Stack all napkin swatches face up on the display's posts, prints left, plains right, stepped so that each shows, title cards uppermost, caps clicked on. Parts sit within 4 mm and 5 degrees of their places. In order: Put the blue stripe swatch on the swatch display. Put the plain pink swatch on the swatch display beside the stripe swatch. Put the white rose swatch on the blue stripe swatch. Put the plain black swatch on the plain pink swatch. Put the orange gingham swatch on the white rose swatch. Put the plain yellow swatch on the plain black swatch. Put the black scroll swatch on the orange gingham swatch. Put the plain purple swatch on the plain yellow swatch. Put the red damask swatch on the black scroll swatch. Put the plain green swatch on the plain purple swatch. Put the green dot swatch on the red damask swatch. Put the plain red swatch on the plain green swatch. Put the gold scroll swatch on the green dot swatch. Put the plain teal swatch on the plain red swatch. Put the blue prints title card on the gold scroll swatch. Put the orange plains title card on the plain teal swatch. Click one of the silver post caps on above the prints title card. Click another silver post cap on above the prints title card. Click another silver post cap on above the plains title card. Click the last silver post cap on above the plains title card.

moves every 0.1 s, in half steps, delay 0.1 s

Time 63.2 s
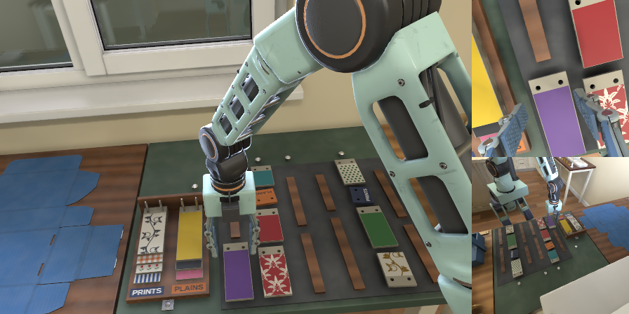C539 R492667377500600500600500506068e527530331

hold
R503516501
R504530501
R504528501
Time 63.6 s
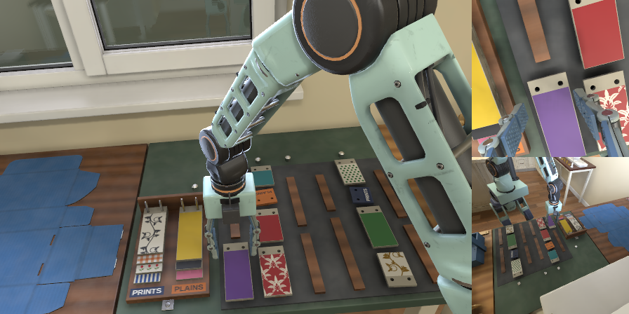C539 R492669377500600500600500506068e526531332

R500514500
R500504500
hold
R500500500500500500478
hold
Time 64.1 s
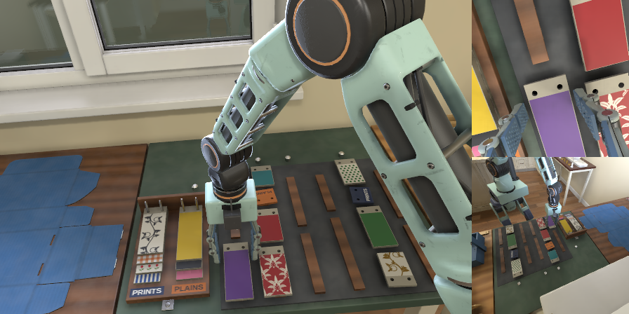C539 R492672378500600500600500506068e525533334

hold
hold
hold
hold
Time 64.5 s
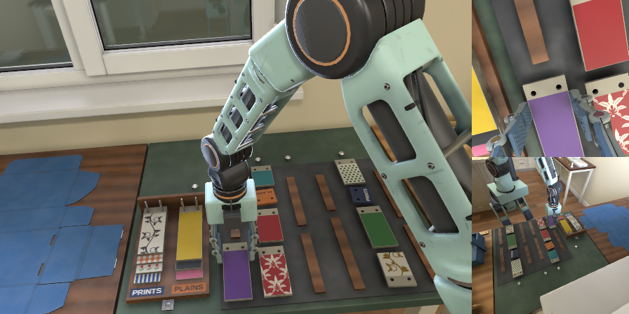C539 R492672378500600500600500506055e525533334

R500496500
R500480500
R497460503
R486438515
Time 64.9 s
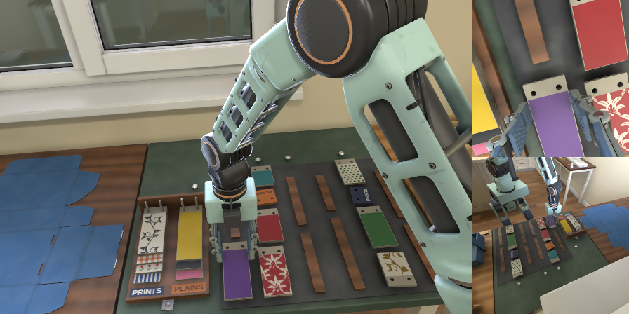C539 R492670378500600500600500506055e526532333

R472426530
R455440545
R443462558
R435484566
